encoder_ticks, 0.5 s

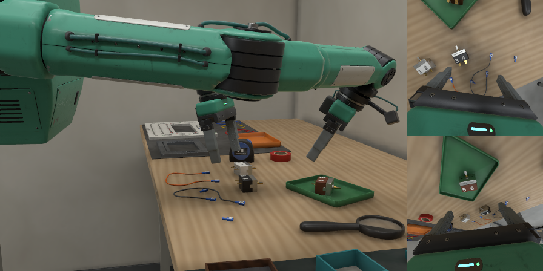R joints 83 7 -85 46 -70 98 -111, 686 -10 928, -42 25 -87, -49 -87 -1, 110. L joints 87 26 -95 119 -108 81 -115, 480 14 921, 20 -11 -97, -50 -87 0, 110. Torso joints 617. Camera 349 -927 1150, 8 98 -20, 100 -9 -1
2993,2126,1077,2567,1248,3161,790,110,3034,2341,970,3406,819,2966,745,110,617

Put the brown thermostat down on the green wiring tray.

3007,2153,1089,2631,1262,3169,834,110,3034,2341,970,3405,819,2966,744,110,617
